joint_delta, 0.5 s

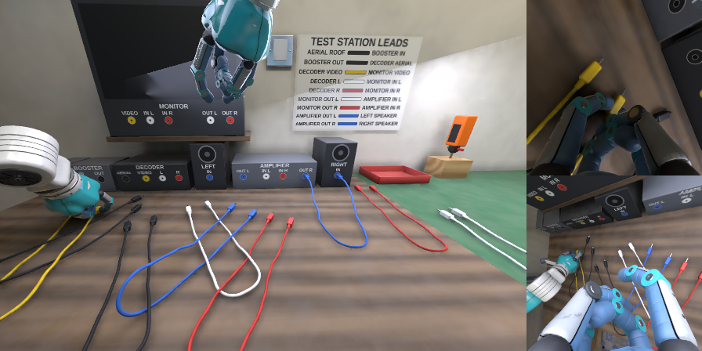R joints 104 34 -76 103 -107 60 56, 478 71 1083, 47 45 -76, -55 -52 -66, 0, tips 0 16 97, 15 0 123, 0 -16 73, -15 0 123. L joints 48 68 -64 104 -148 67 87, 544 412 833, 58 27 -77, 69 33 64, 0, tips 0 -16 97, 10 0 122, 0 16 73, -10 0 122. Torso joints 427. Base. Head 0 20. Camera 170 0 1060, 94 0 -35, 0 -100 0

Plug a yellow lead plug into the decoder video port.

R500500500499501500499500t500508488i500500500m500498506r500500500 L562535515513599455358500t500493488i482500489m500501507r518500489 B500500500
